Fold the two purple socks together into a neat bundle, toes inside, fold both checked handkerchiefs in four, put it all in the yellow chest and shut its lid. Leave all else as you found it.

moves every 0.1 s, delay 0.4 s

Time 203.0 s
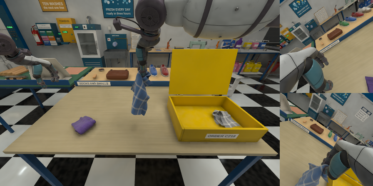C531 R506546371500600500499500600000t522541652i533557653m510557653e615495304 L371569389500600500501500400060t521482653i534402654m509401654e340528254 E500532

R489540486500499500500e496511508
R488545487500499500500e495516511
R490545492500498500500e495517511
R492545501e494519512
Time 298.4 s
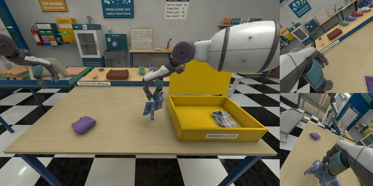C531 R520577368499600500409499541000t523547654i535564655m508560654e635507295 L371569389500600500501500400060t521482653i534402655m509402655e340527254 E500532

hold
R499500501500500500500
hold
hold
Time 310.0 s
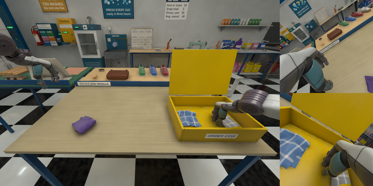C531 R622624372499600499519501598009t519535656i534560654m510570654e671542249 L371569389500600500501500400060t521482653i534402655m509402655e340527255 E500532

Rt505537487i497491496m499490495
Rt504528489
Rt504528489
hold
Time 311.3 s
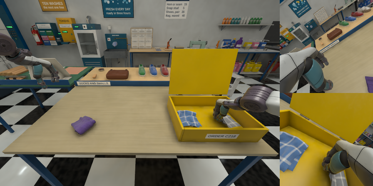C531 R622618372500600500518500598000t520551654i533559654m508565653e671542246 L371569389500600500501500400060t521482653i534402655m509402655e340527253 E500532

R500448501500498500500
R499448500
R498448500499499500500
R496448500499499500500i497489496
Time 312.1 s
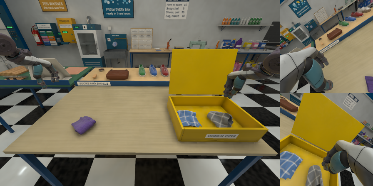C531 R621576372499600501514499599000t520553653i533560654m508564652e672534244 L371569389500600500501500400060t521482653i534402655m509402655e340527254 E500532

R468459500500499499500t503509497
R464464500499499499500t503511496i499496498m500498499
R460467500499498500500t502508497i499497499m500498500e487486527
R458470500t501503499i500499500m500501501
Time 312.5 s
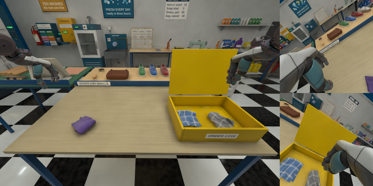C531 R615556372499600501511500599000t520553653i533561654m508565653e670529248 L371569389500600500501500400060t521482653i534402655m509402655e340527254 E500532

R456474500500498500500t501500499i500501500m500502501
R454477500
R452481499500498500500e482480525
R451485499t501502499e481479524
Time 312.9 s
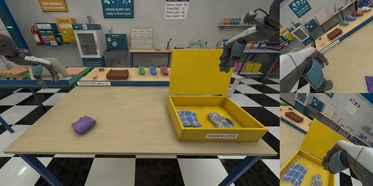C531 R600541372500600500509500600000t520554653i534563654m508565653e665522257 L371569389500600500501500400060t521482653i534402655m509402655e340527254 E500532

R450489500500499500500e479480525
R449493500500498500500e478483526
R448497500t501502500i500499500m501499500e477485526
R448500500e476486526
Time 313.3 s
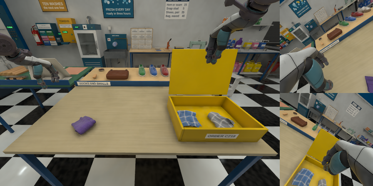C531 R581532371500600500506500600000t520553652i534564654m508567654e658516268 L371569389500600500501500400060t521482653i534402655m509402655e340528254 E500532

R449502500500499500500e474486526
R449502499500498500500e474487525
R449504499500498501500t501503499i499499499e472490526
R448506500500498501500e471490525
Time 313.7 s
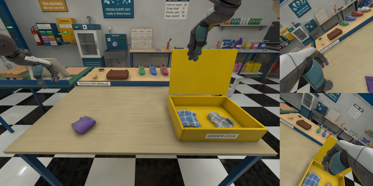C531 R557529371500600500505500600000t520553653i534564655m509567654e647506282 L371569389500600500501500400060t521482653i534402655m509402655e340527254 E500532

R449509500e469490525
R450510500500498500500e469490523
R453510499t501502500
R458510499501498500500
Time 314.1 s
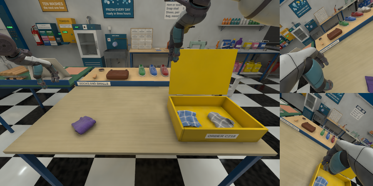C531 R538530371500600500503500600000t520553653i534564654m509567654e638502290 L371569389500600500501500400060t521482653i534402655m509402655e340527254 E500532

R467508499
R476507500500498501500
R487504500
hold
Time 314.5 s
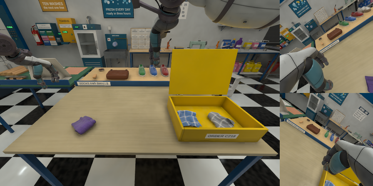C531 R518534371500600500500500600000t520553653i534564654m509567654e625498300 L371569389500600500501500400060t521482653i534402655m509402655e340527254 E500532

hold
hold
R512506500m500500499e510502494
R524513501t501495500i500505501m500506500e520507489
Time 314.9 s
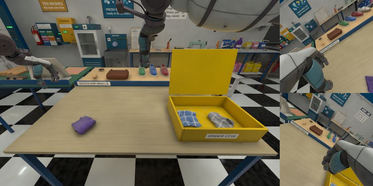C531 R509537370500600500498500600000t520553653i534564654m509567654e617498305 L371569389500600500501500400060t521482653i534402655m509402655e340527254 E500532

R537519501t501483501i502516502m500516501e530515485
R544523500t501474501i501520501m500521501e535520482
R549526500t500478500i499520499m500516500e539524478
R550528501i499512499e537524476
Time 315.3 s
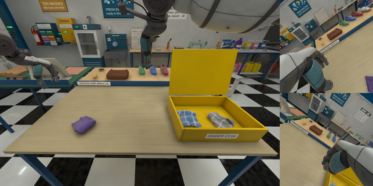C531 R512538371500600500498500600000t520553653i534565654m509568654e619499304 L371569389500600500501500400060t521482653i534402655m509402655e340527254 E500532

R550528501e537524473
R551527501i500502500e535523471
R552527501e533524470
R551526502e530523470
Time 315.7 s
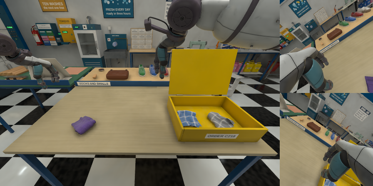C531 R532549371499600500498500600042t521527653i534589655m509590655e636509294 L371569389500600500501500400060t521482653i534402655m509402655e340527254 E500532

R552525504e528521469
R552524505
R552523507
R552522508
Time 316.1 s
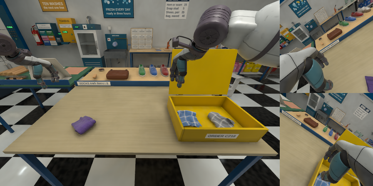C531 R551559371499600500498500600045t521525653i534591655m509590654e648516285 L371569389500600500501500400060t521482653i534402655m509402655e340527254 E500532

R553521510e516515474
R553520510e515513474
R553519511e512511477
R553520511
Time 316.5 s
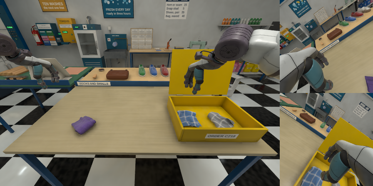C531 R573569374499600500498500600045t521525653i534591655m509590654e658526273 L371569389500600500501500400060t521482653i534402655m509402655e340527254 E500532

R553520512
R553519512
R550517511
R546516510e504505489
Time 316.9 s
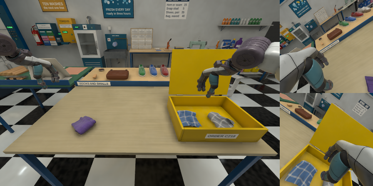C531 R595578378499600500498500600045t521525653i534591655m509590654e665531262 L371569389500600500501500400060t521482653i534402655m509402655e340527254 E500532

R537513508
R527510506
R515506503
hold
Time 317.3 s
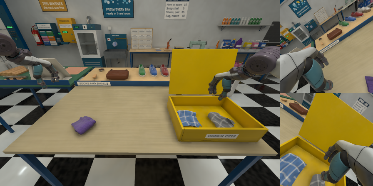C531 R616585383499600500498500600045t521525653i534591655m509590654e668537255 L371569389500600500501500400060t521482653i534402655m509402655e340527254 E500532

hold
R499500500
hold
hold
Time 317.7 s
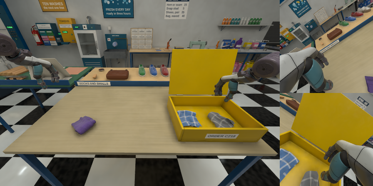C531 R626589385499600500498500600045t521525653i534591655m509590654e669538253 L371569389500600500501500400060t521482653i534402655m509402655e340527254 E500532

R502504496500508500500
R504509492500515500500
R505512488500519500500
R506514487500519500500
R507516485500519499500
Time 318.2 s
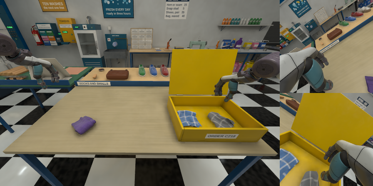C531 R626589385499600500498500600045t521525653i534591655m509590654e669538253 L371569389500600500501500400060t521482653i534402655m509402655e340527254 E500532

R507518484500519499500
R507518484500519499500e502501497
R507519485499519500500e500500499
R506519487499519500500
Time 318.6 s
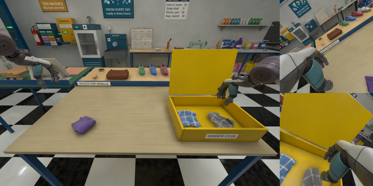C531 R628593381499600500523500597045t521525653i534591655m509590654e670539250 L371569389500600500501500400060t521482653i534402655m509402655e340527254 E500532

R505522489499519500500
R504523492500519499500
R502524495499518499500
R500522498499513499500
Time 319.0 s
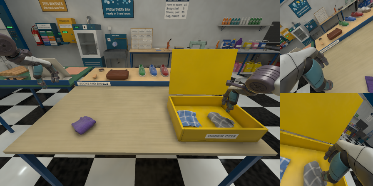C531 R631601375500600501549500587045t521525653i534591655m509590654e671541248 L371569389500600500501500400060t521482653i534402655m509402655e340527254 E500532

R500521500499508500500
R500517500500504500500
R500514500
R500511500e499499503
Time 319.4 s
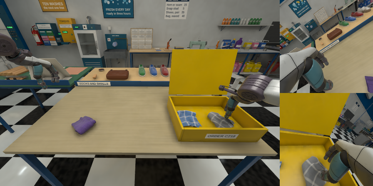C531 R633610371500600500570500571045t521525653i534591655m509590654e670542251 L371569389500600500501500400060t521482653i534402655m509402655e340527254 E500532

R500509500
hold
hold
hold
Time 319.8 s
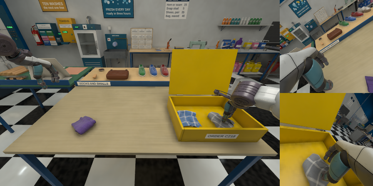C531 R633618371500600500576500565045t521525653i534591655m509590654e669544254 L371569389500600500501500400060t521482653i534402655m509402655e340527254 E500532

Rt500504500i500496500m500496500
Rt500505500i500495500m500495500
Rt500505500i500495500m500495500
Rt500504500i500495500m500495500
Rt500504500i500495500m500495500
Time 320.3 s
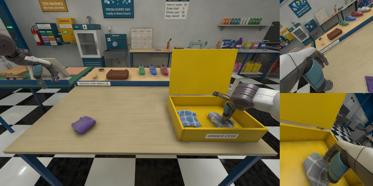C531 R633620371500600500576500565045t521525653i534591655m509590654e669543254 L371569389500600500501500400060t521482653i534402655m509402655e340527254 E500532

Rt500504500i500495500m500495500
Rt500504500i500495500m500495500
Rt500504500i500495500m500495500
Rt500504500i500495500m500495500
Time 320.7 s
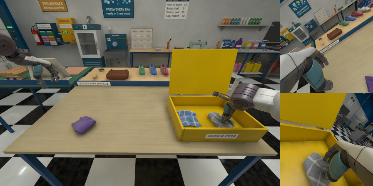C531 R633620371500600500576500565033t521531653i534584655m509584654e669543254 L371569389500600500501500400060t521482653i534402655m509402655e340527254 E500532

Rt500504500i500495500m500495500
Rt500505500i500495500m500495500
Rt500505500i500494500m500495500
Rt500505500i500494500m500494500
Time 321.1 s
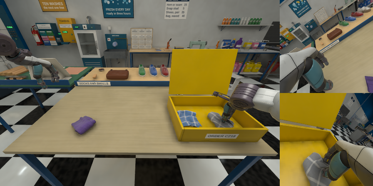C531 R633620371500600500576500565022t521536653i534578655m509578655e669543254 L371569389500600500501500400060t521482653i534402655m509402655e340527254 E500532

Rt500505500i500494500m500494500
Rt500505500i500494500m500494500
Rt500505500i500494500m500494500
Rt500506500i500494499m500494500
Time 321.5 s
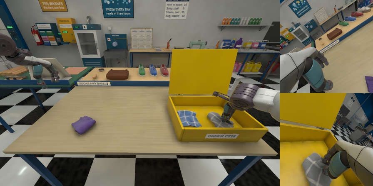C531 R633620371500600500576500565008t522542653i534571655m509571655e669543254 L371569389500600500501500400060t521482653i534402655m509402655e340527254 E500532

Rt500505499
Rt500513496i498492497m499493496
Rt502522493i496488496m498489494
Rt503530489i495486494m497486492
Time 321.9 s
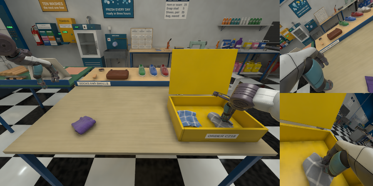C531 R633620371500600500576500565000t522545654i534565656m510565655e669543254 L371569389500600500501500400060t521482653i534402655m509402655e340527254 E500532

hold
Rt503528489
Ri496487495
hold
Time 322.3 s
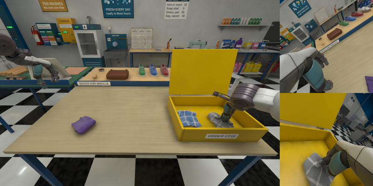C531 R633620371500600500576500565000t521544654i535563655m510563656e669543254 L371569389500600500501500400060t521482653i534402655m509402655e340527254 E500532

hold
hold
R500492500500497500500
R500483500500493500500
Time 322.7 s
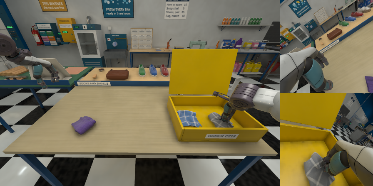C531 R633620371500600500576500565000t522547654i534562655m507561655e669543254 L371569389500600500501500400060t521482653i534402655m509402655e340527254 E500532

R500472500500491500500
R500465500500491500500
R498459500500492500500
R497456500500492500500
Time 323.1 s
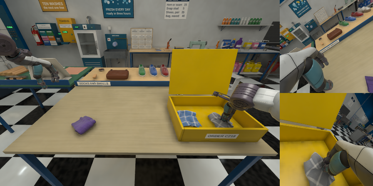C531 R633619371500600500575500566000t522547654i534561655m507561655e669543254 L371569389500600500501500400060t521482653i534402655m509402655e340527254 E500532

R495455501500491500500e501489495 Le500501500
R494455502500491500500
R492454502500492500500
R492455502499492500500
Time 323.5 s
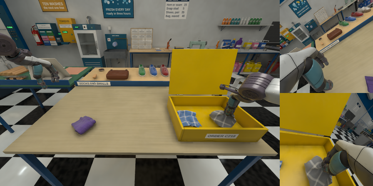C531 R633603371500600500565500576000t522547654i534561655m507561655e671541249 L371569389500600500501500400060t521482653i534402655m509402655e340527254 E500532

R491456503499491500500
R492457503500491500500
R493461502500492500500e498489503
R494468501500492500500e498488502
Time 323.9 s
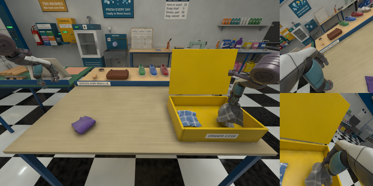C531 R630586371500600500556500583000t522547654i534561655m507561655e671538248 L371569389500600500501500400060t521482653i534402655m509402655e340528254 E500532

R496481501e499493501
hold
hold
hold
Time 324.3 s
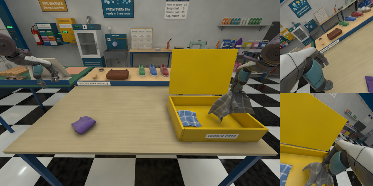C531 R627569372500600500545500589000t522547654i534561655m507561655e670534249 L371569389500600500501500400060t521482653i534402655m509402655e340528254 E500532

hold
hold
hold
hold
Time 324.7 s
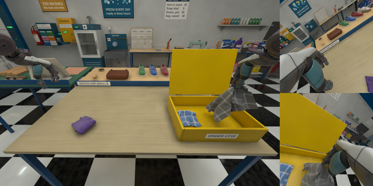C531 R626564372500600500541500591000t522547654i534561655m507561655e670532249 L371569389500600500501500400060t521482653i534402655m509402655e340528254 E500532

hold
hold
hold
hold
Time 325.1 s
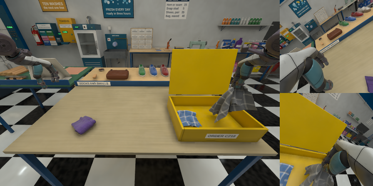C531 R626564373500600500541500591000t522547654i534561655m507561655e670532250 L371569389500600500501500400060t521482653i534402655m509402655e340528254 E500532

hold
hold
hold
hold
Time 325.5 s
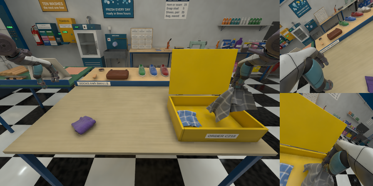C531 R626564373500600500541500591000t522547654i534561655m507561655e670532249 L371569389500600500501500400060t521482653i534402655m509402655e340528254 E500532

hold
hold
hold
R497489500500498500500
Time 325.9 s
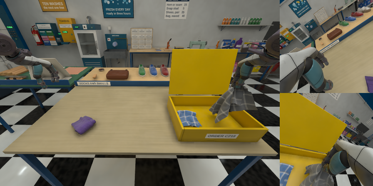C531 R626564373500600500541500591000t522547654i534561655m507561655e670532249 L371569389500600500501500400060t521482653i534402655m509402655e340528254 E500532

R493477500500496500500
R488465500500495500500
R485459499499496500500
R481455499500496500500
